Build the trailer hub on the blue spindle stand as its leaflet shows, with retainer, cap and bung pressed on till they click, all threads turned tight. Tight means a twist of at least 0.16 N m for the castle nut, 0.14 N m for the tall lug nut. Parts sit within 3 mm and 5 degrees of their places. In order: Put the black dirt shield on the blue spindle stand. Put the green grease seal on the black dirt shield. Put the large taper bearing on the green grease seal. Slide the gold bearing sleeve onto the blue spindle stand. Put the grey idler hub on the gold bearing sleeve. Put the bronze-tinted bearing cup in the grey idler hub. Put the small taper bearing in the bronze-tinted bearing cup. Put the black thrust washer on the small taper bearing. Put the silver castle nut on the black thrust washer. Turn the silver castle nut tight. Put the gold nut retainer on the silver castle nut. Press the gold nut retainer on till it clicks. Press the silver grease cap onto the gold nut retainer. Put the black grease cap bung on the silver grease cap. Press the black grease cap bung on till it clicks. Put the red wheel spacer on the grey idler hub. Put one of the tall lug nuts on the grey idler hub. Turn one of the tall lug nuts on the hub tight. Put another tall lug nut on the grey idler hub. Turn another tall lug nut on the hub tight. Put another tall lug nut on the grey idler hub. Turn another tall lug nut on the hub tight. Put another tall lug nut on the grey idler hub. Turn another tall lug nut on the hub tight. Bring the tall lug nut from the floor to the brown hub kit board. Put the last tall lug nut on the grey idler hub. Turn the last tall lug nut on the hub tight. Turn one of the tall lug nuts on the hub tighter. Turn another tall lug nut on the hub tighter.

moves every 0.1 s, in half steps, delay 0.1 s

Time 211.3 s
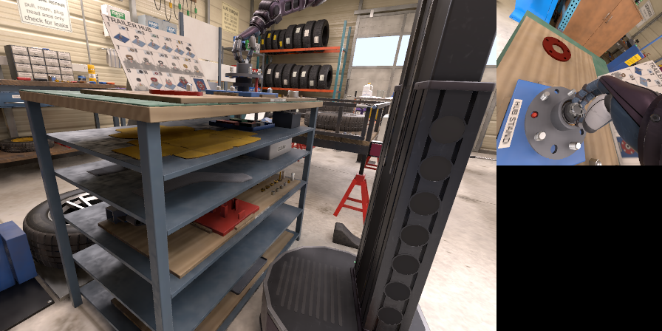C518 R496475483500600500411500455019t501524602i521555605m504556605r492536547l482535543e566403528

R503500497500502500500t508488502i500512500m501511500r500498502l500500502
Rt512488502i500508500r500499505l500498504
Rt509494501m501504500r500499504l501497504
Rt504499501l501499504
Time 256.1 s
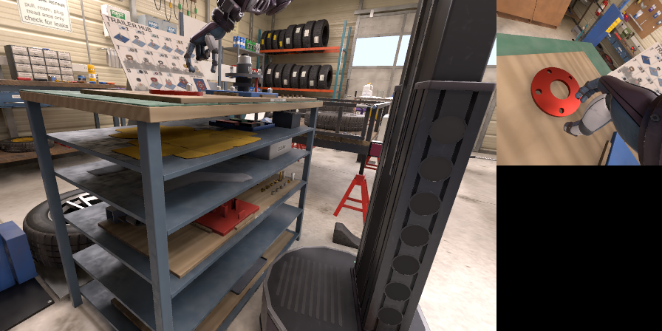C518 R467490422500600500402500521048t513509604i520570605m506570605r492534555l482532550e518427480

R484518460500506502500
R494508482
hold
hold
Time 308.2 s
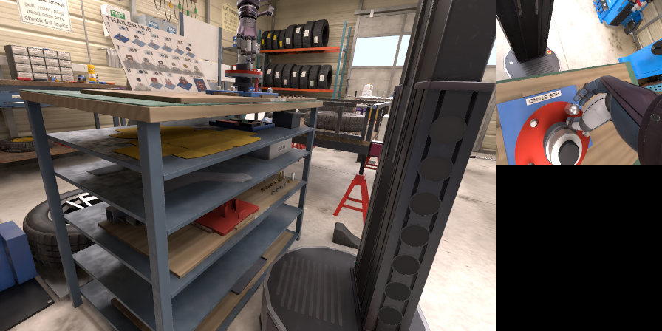C518 R501476470498593537505537407031t513518605i520561605m505561605r492533556l482532550e543400515

hold
hold
hold
R500498498502458500500e483490492
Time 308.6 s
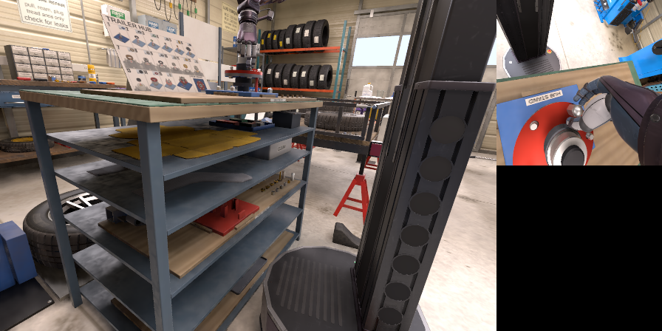C518 R501479469498593537505537407031t513518605i520561605m505561605r492533556l482532550e543402514

R502498500502418500500
R504498501502390500500
R504500501500390500500t500506500i500494500m500495500
R506500501500388500500
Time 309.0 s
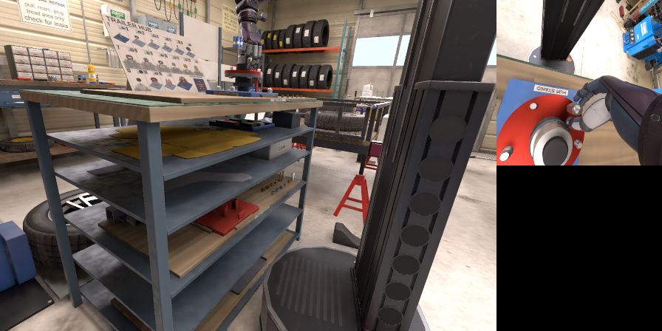C518 R501479470480593532550538422030t513518605i520561605m505561605r492533556l482532550e539400512

R505500503500388500500t500506500i500494500m500495500e474486486
R503500503500388500500t500502499i499498499m500500499r500500499e466470485
R502498502500402498500t500507498i499497499m500498499r500500498l500501499
R500498498502472498500t501514496i499494498m500495498r500500497l500500498
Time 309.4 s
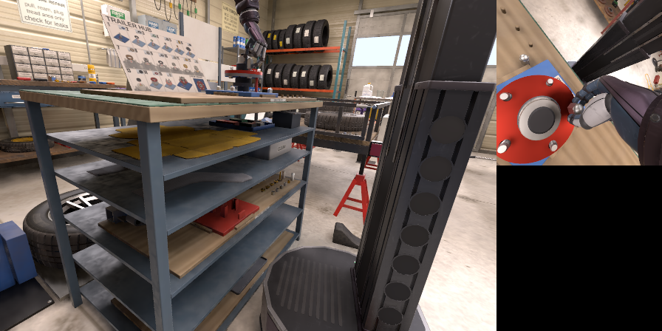C518 R501479470464593510589538475020t513524604i520556605m505556605r492533555l482532550e534397510

R499500494502552500500t501512496l501500498e505502503
R497500493500608502500t501509497i499492498m500495498r500500497l501500498
R497500493500622502500l501500498
R497500493500624500500r500500498l500500498
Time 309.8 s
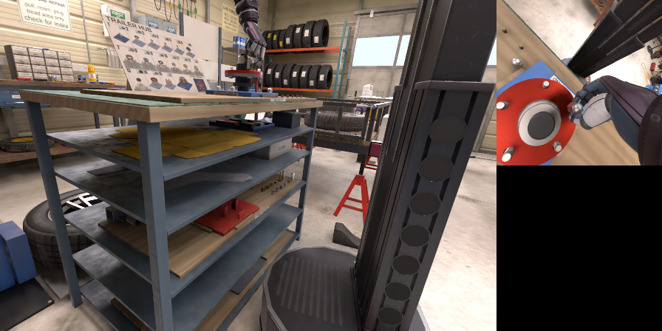C518 R501479470469593521577538448016t513526604i520555605m505555604r492533552l483533547e534396510

R495498493500624500500m500495499r500500498l500500498
R493498494500622500500t502511497r500500498l500500498
R493498494500624502500t502512497r500500498
R495498497500622502500t502513496i499493498r500501498l500501499
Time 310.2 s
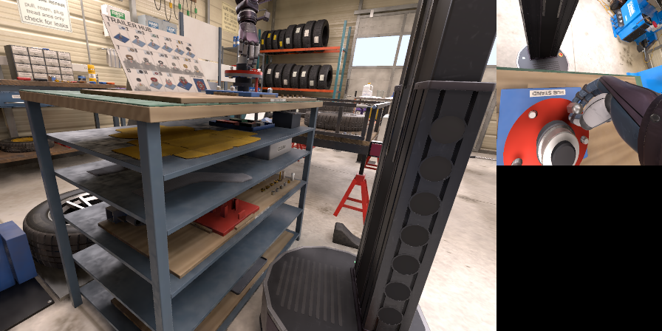C518 R500479470494593537516538409015t513526604i520554605m505553604r492533550l482533545e539399513

R495498497500622502500t501510497i499494499m500497499
R495498497500622500500t500504499i500498500m500499500r500500501l500500501
R494498499500608500500t500499500i500502500m500502500l500499501
R499500496502534500500t501497500i500504500m500504500e503500503
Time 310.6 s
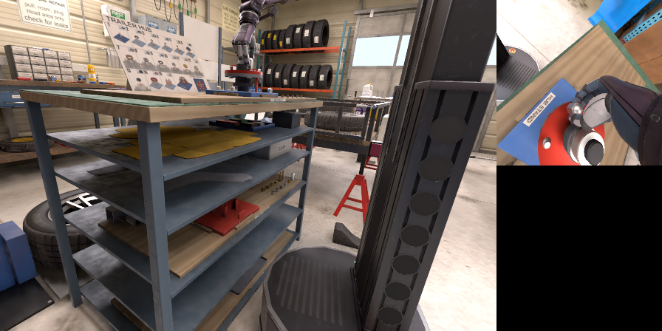C518 R500479470522593530446538425016t512524604i520554605m505553605r492534549l482533545e545402516

R504500493502450500500t501496500i500506500m500506500
R506498493502394500500t502495500i500505500m500506501r500500502l500500501
R507498495500380500500t501495500r500500503l500500503
R509500498500378498500t500497500m500503500r500500503
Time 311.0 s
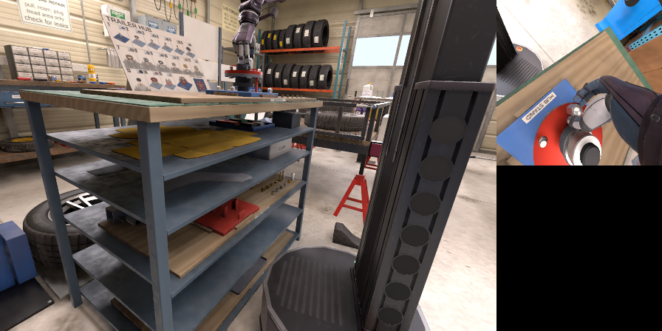C518 R500479469512593536470538412028t513519604i520560605m505559605r492533551l482533546e544401515

R511500498500376498500t500499500r499501503
R506498499500376500500m500501500r499500503l500500501
R506498501500376500500t500505500i500495500m500496500l500500502e471486483
R505500503500376498500
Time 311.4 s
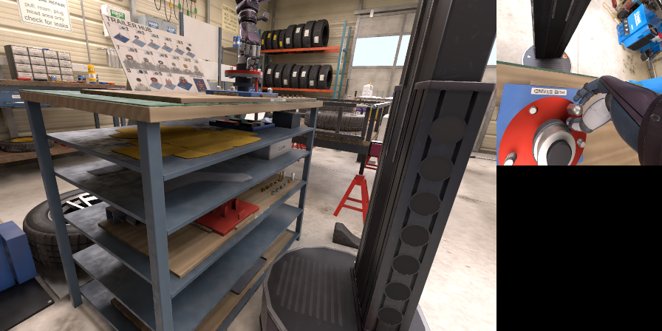C518 R501479470483593533542538418031t513517604i520560605m505561605r491534555l482533548e539399513

R505500503500378498500i500495500m500495500
R505500503500378500500t500504500i500497500m500496500
R502498502500390500500t500499500i499499500m500501500
R500498500502466500500t500503499i499498499m500499499r500500499e493492496
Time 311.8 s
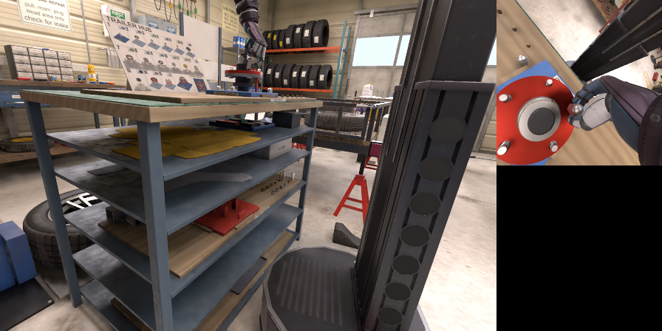C518 R501479470464593511589538473020t513523604i520555605m505555605r491533555l482533550e534397510

R499500494502550500500t501510497i499495498m500496498r500500498l501501498
R498500491500608500500t501515496i499492498m500493498r500500497
R498500491500622500500t501510498i499493499m500494499e523510515
R495498493500622502500i499495499r500500498l500500498e523506517
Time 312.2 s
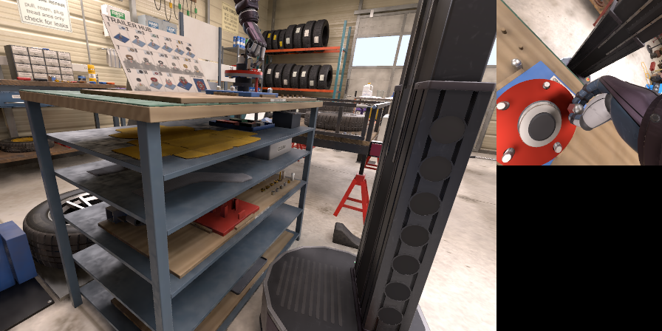C518 R501479470472593524571537441016t513525604i520553605m505555605r491533553l482534548e536398511

R493500492500624502500r500500498
R493500494500624502500r500500498l500500498
R493500496500622500500r500500498
R492498498500624500500
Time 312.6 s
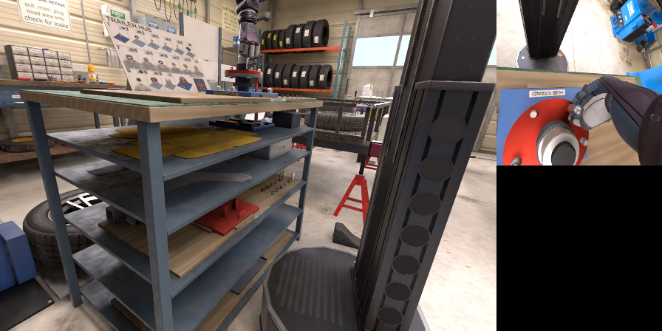C518 R501479470494593537516538409016t513525604i520553605m505555605r491533551l482534546e539399513

R492498498500624500500t500507498i499497499m500496498r500500499l500500499
R494498501500624500500t500502500i500499500m500499500e528510512
R494498501500616500500t500499500i500501500m500501500r500500501l500500501
R496500501502578502500t500497500i500503500m500503500l500500501
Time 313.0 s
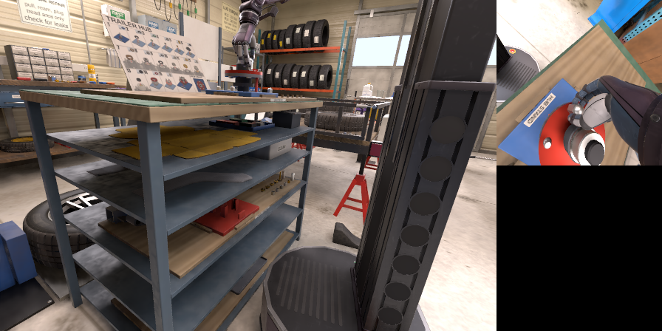C518 R500479470523593530445538425018t513524604i520554605m505555605r492533550l482534545e545401516

R498500500t500495500i500505500m500505500
R500500498500508500500t500494500i500506500m500505500r500500502l500500501
Rt500496500r500501503l501499502
Rm500502500l501499502
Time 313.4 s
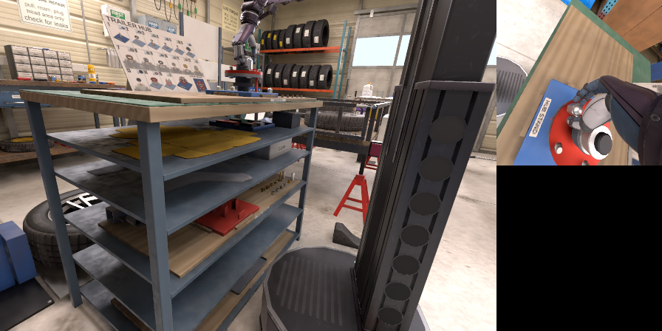C518 R500479470529593524428537441029t513518604i520560605m505560605r492533552l481534546e547403516

Rr500500503l501499502
R503500497502476500500r500500502
R505502495502434500500l500500501
R507502495500398500500l500500501
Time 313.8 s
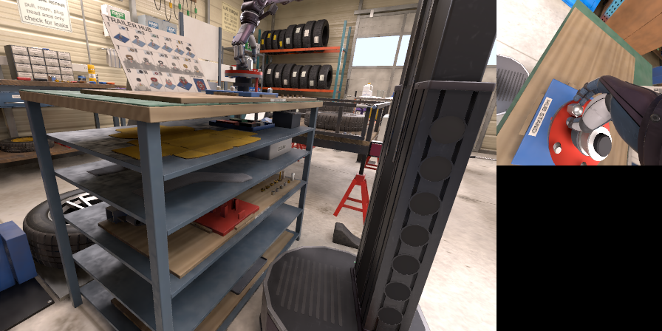C518 R500479470527593527434538435031t513517604i520561605m505561605r492534555l482532549e547403516

R507500495500380498500
R507498495500376498500
R507498497500378500500e466484485
R507500497500378500500
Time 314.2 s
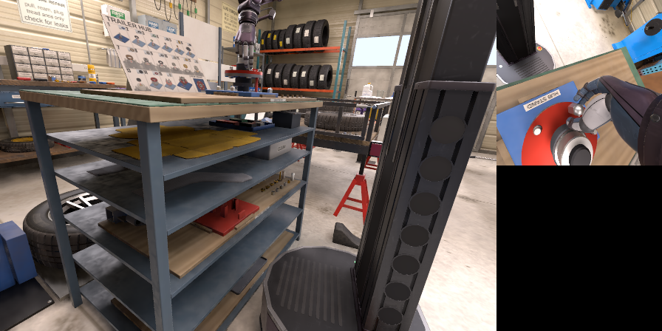C518 R501479470501592538497538408031t513517604i520561605m505561605r492534555l482532550e542400514

R508500500500376500500
R506498501500376498500t500505500i500495500m500495500
R505498503500376498500
R503498503500376500500i500495500m500495500e475486484
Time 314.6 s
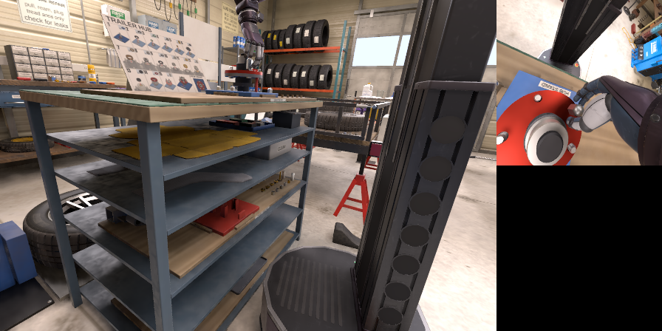C518 R501479470474593527565538434026t513520604i520559605m505559605r492534555l482532550e537398512

R503500503500378500500t500504500i500496500m500496500
Rt500501500i499500500m500499500
R500500498502510500500t500506499i499498499m500498499r500500499l500501499
R499500494500584500500t501512496i499495498m500495497r500500497l501500498e514508509
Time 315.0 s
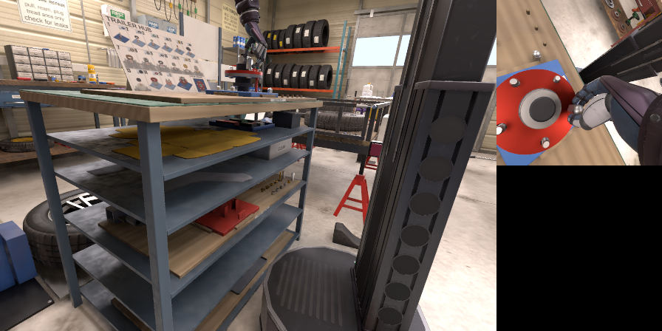C518 R501479470463593506591538485020t513523604i520555605m505555605r492534555l482532549e533396509

R498500491500618500500t501510497i500495499m500496498l501500498
R496498491500624500500t501510497i499495499m499494498l501500498
R496498491500626500500t501509498i499495499r500500498l500500498
R495498493500624502500r500500498l500500498e527506518
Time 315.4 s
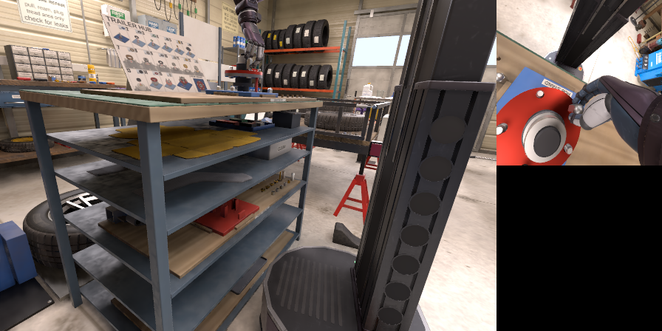C518 R501479470477593530558538428016t513525604i520554605m505555604r492534553l483533547e536398511

R493498494500622502500t501510497r500500498l500500498
R493498496502622502500t501511497i499495499m500493498r500500498
R492498498500622500500t501512496r500500498l500501498
R494500501500624500500t500506498i500497499m500496499r500500499l500500499
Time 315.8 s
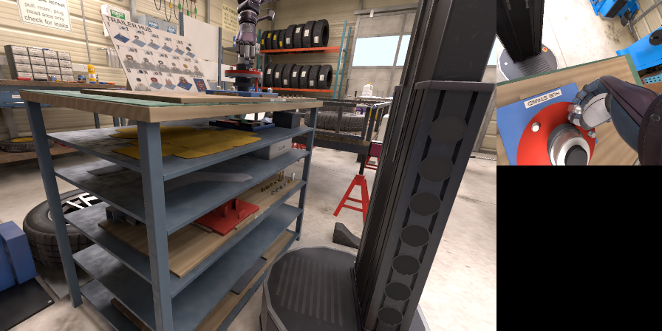C518 R501479470505592538488538408016t514525604i520553605m505554605r492534550l482533545e541399514

R493500503500622500500t499500500i500500499m500500499r500500501l500500501
Rt499498500i500502500m500502500
R500498498502490500500t500496500i500504500m500505500e494492501
R505500495502416500500t500496500i500504500m500505500
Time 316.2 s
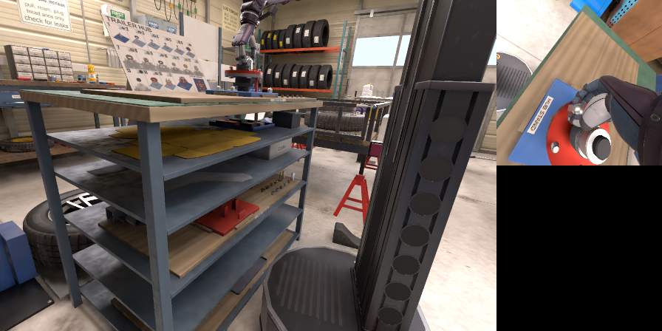C518 R500479470526593527436538433020t513523604i520555605m505556605r492533550l482533545e546402516

R505500495500382500500m500503500
R507500495500376500500t500497500i500502500r500500501l500500501
R507498497500378500500i500502500m500501500r500500502
R509498498500376498500t499498500l500500501e469486483
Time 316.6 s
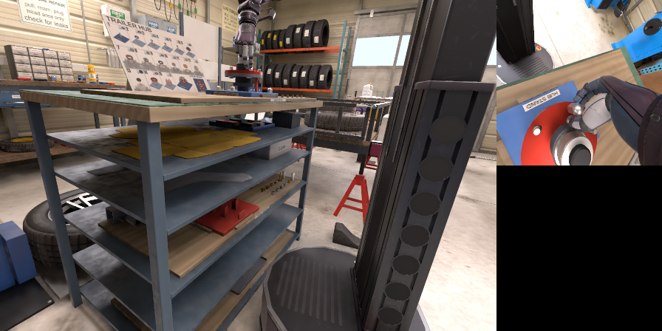C518 R500479470497592538506538408028t513519604i520559605m505560605r492533552l482533546e540399514

R508498500500376498500i500502501m500501501r500500502l500500501e467486481
R506500501500376498500t499504501i500497501m501496501r500500503l500500504e471488482
R506500501500378500500
R505500503500378500500t500505500i500494500m500495500
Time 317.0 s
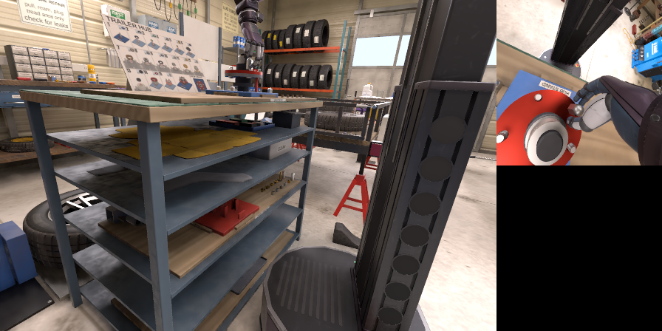C518 R501479470474593527565538434026t512520605i520559606m505559606r492533554l482533549e536397511

R505498503500376500500i500497499m500498499e477486485
R502498502500426498500t501509498i499495499m500495499r500501499l501500499
R499500496502510500500t501515496i499493498m500493498r500500498l501500498
R500500492502584500500t501515495i499493498m499493497r500500497
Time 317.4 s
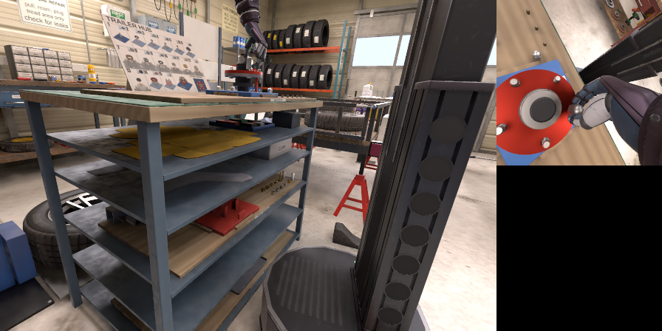C518 R501479470463593506591537484017t513525604i520554605m506555605r492534555l482533550e532395509

R498500491500618502500m499493497l500500498
R496500491500624500500r500500498l500500498e521510515
R495500493500624502500m500492497r500500498e523506517
R493500492500624502500t501514496r500500498l501500498
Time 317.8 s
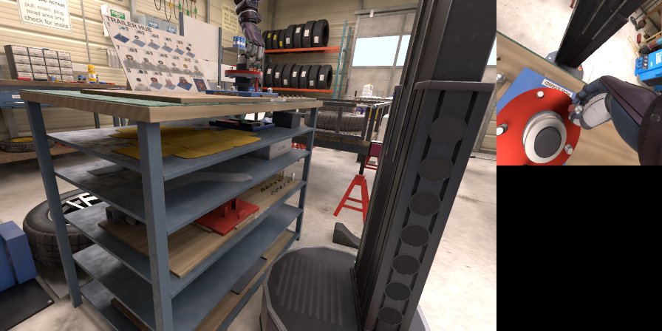C518 R501479470480593532550538422015t513526604i520552604m505555605r492534551l482533547e536397512

R493498494500622502500t501515495r500500498
R493498496500622500500m500491497r500500498l500500498
R492498498500624500500r500501498l500500498
R492500500502624502500t500507498i500497499m500496498r500500499l500500499
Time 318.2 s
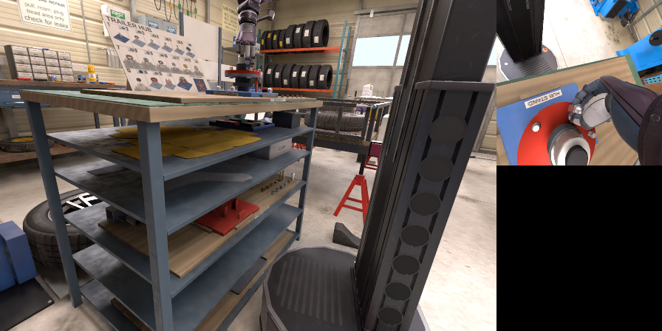C518 R501479470505593537488538408015t513526604i520552604m505555605r492533549l482533545e541399514

R493500503502624502500t500499500i500499500m499500500r500500501l500500501
R493498503500598500500t500498500i500502500m500502500e521510509
R496498501500556500500t500496500i499504500m500504500
Rt500494500i499507500m500506500r500500502l500500501
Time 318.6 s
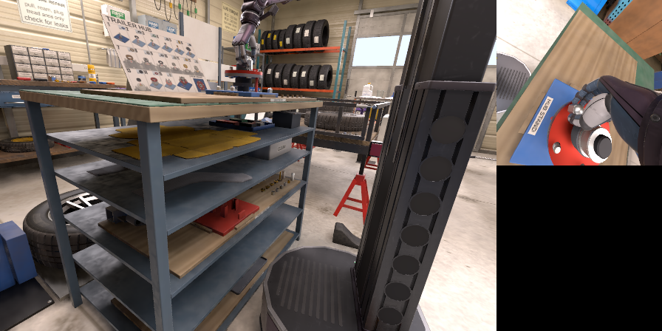C518 R500479470528593525431537438019t513523604i520554605m505556605r492534550l482533545e546402516

Rt499494500i499507500m500504500l501499502
hold
R503500497t500498500i500502500r500500502l500500501
Rl500500502
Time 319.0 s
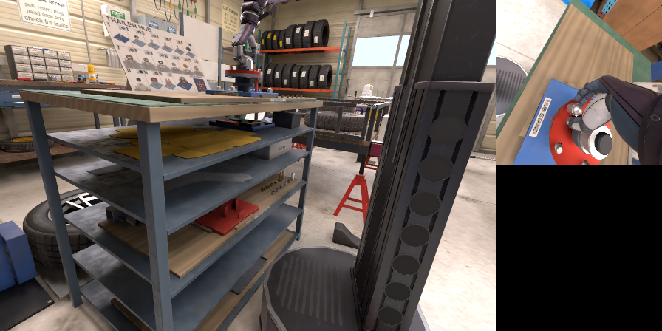C518 R500479470529593524428538441031t513517604i519562605m505561605r492533552l483532547e546402516

hold
R503500497r499500502
Rl500500501
hold
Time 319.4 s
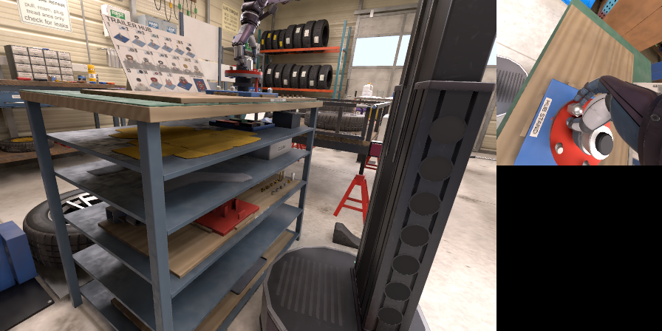C518 R500479470529593524428538441032t513517604i519562605m505561605r492533554l482532549e546402516

Rr500500501
Rl500500501
R501500496500494500500
R501500496500456500500
R501500494500414500500
R503500495500384500500
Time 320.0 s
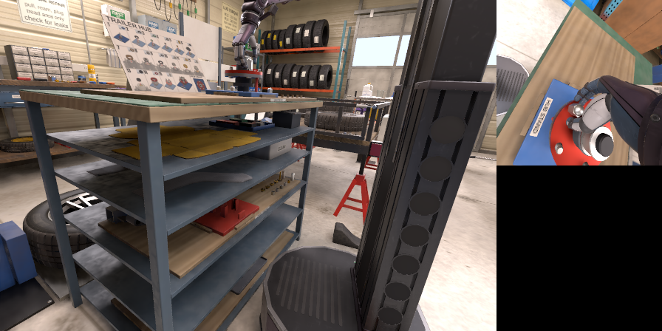C518 R500479470527593526433538436032t513517604i519562605m505561605r492533555l482532550e546402516

R506500493498378500500
R507500497500378500500
R507498497500376500500e469486483
R506498499500376500500
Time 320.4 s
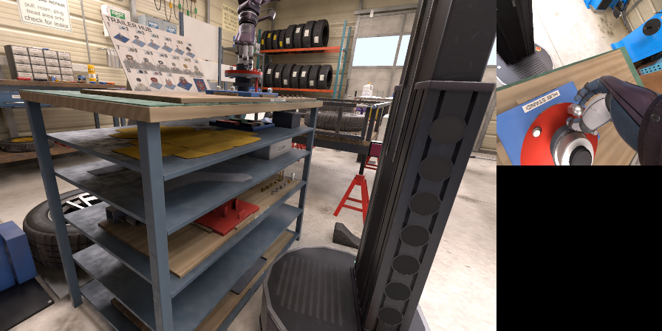C518 R500479470497593537506537407032t513517604i519562605m505561605r492533555l482532550e539398513

R506498501500376500500t500504500i500497500m500496500
R507500504500378500500
R505498503502376500500t500504500i500497500m500496500e473488482
R503500503502378500500t500503500i500497500m500496500
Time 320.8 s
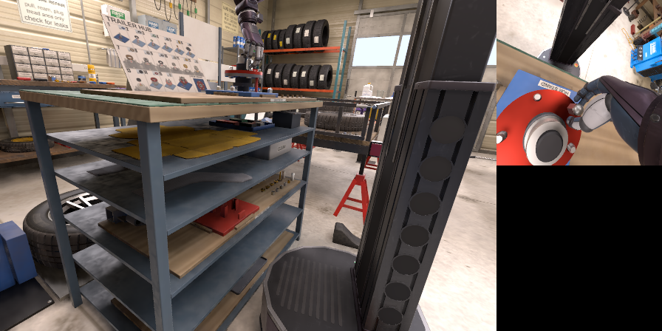C518 R501479470474593526565537433026t513520604i519560605m505558605r492533555l482532550e536397511

R502500502502392500500t500503500i500497500
R502500498500468500500t500503500i500497500m500501500
R501500494500550500500i500497500m500501500e507502506
R499500494500608500500t500503499i500499500m500497499
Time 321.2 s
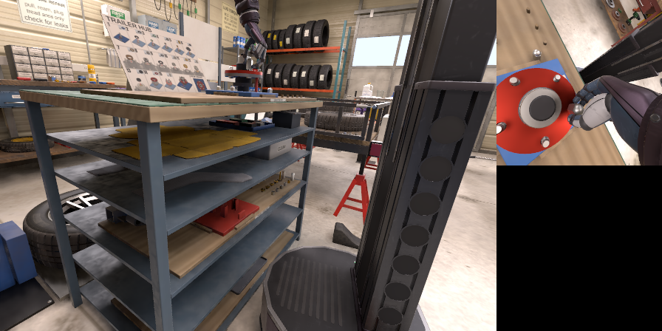C518 R501479470463593506591538484020t513523604i520557605m505556605r492533555l482532550e532395509

R496500491500622500500t500509497i500498499m500494498r500501498l500501498
R495498493500622500500t501515495i499495498m500491497r500500497l501500498
R495498493500622500500t502515495i499494498l501500498e525506518
R497498495500622500500t503515496i499494499m500493498r500500498l501500498
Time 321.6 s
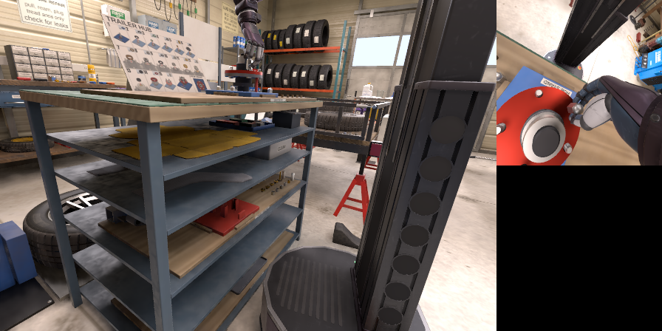C518 R500479470477593530557538427016t512526603i520555604m505554604r492534553l482533549e536398511

R497498497500624500500m500492498r500500498l501500498
R497498497500624502500i499494498r500500498l500500498
R497498497500622502500t503511497i500495499m500494498
R496498499500624500500t501504499i500499500m500498499r500500501l500500501e528510514
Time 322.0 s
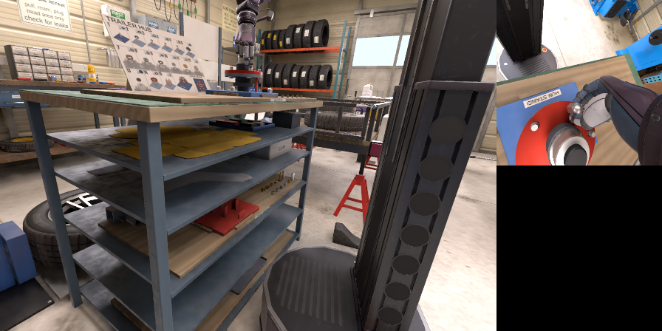C518 R500479470505593537488538408015t512526604i519554605m505553605r492533551l483533546e541399514

R496498499500608500500t500499500i500502500m500501500
R501500496500534500500t500497500i500504500m500504500
R504500493502450502500t500496500i500505500m500506500
R506498493502394502500i500503500
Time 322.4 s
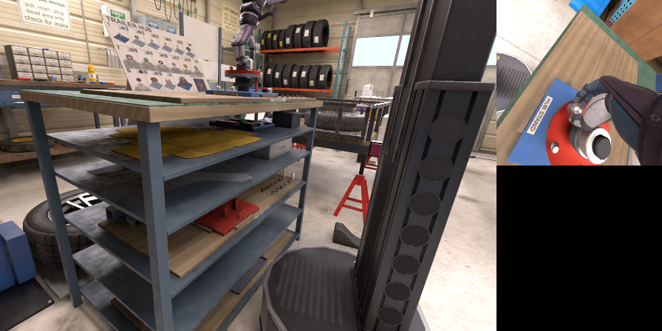C518 R500479470526593526436537433020t511523604i520556605m505555605r492533552l482533547e545401516

R505498495500380500500i500501500
R507500497500376500500t501497500i500501500m500502500r500500501l500500501
R509500498500376500500m500502500r500500502
R508498500500376500500i500502500l500500501e471488483
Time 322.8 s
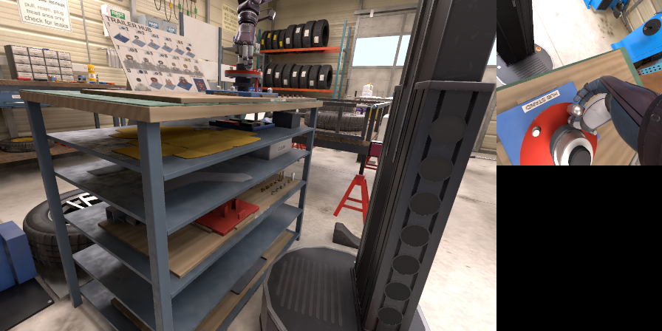C518 R500479469501593537497537407026t511520604i520559605m505560605r492533552l482533547e540398514

R506498501500376500500t501505500i500497500m500495500r500500503l500500502e469486481
R505500503502378500500t501504500m500495500
R505500503502378500500t500504500m500495500
R503498503500376500500t500503500i500497500m500497500
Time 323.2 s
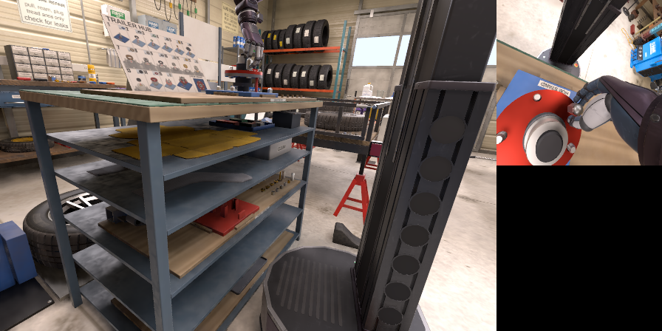C518 R501479470474593527564537433023t513522604i520558605m505557605r492533555l482533550e535396511

R503498503500392500500e478484487
R502500498500466500500t500501500i500501501
R501500494502550500500t501508498i500499500m500496499r500501498l500500499
R499500494500606500500t501514495i499495498m500494497r500500497l501500498
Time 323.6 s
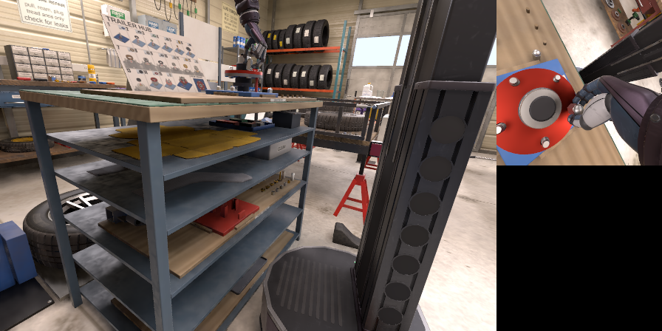C518 R501479470463593506591538484020t513523604i520556605m505555605r492533556l482533550e532394509

R497500493500622500500t501512497i499496499
R497500493500626500500t502513496i499496499m499493497r500500498l501500498e525508518
R495498493500626500500t503514496m499492497r500500498l501500498
R495498495500624500500t503515495i500495498r500500498
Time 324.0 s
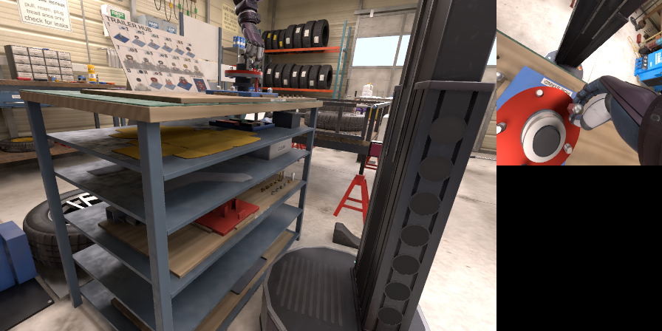C518 R500479470477593529558538428018t512525604i519555605m505555605r492533553l483533548e536397511

R495498495500624500500t503516495i500494498m500491497r500500498l500500498
R495498497500622500500r500500498l500500498
R495498497500624502500t502512496i499496499m500494498
R496498499500624502500t500504499i499499500m500498499r500500501l500500501e530510515
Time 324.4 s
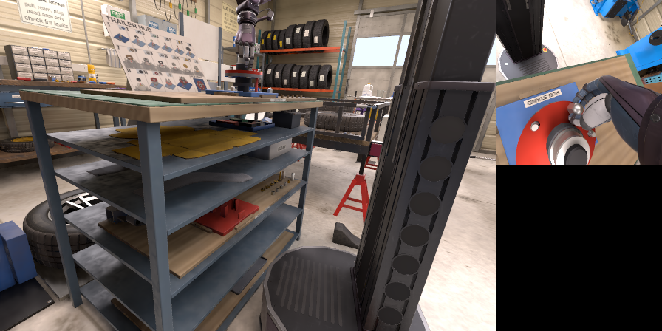C518 R500479470506593537488538408017t513525604i520554604m505554605r492533550l483533545e541399514

R496498499500618502500t500499500i500501500m500502500
R497498497500580500500t500497500i500504500m500504500
Rt501496500i500505500m500505500
R498498498502508500500i500503500
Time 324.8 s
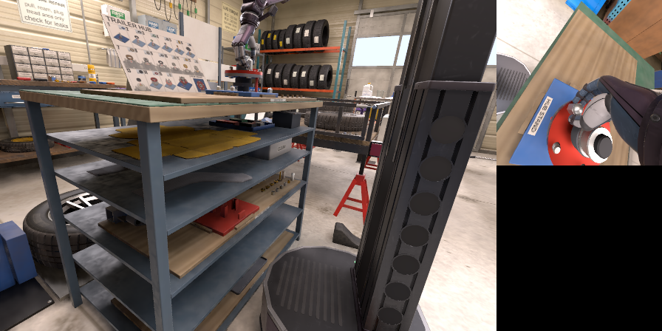C518 R500479470528593524430537439021t512522604i520556604m505555605r492533551l482533546e545401516

hold
Rt500499500m500502500r500500501
Rt500499500l500500501
Rt500498500i500501500r500500502
Ri500502501l500500502
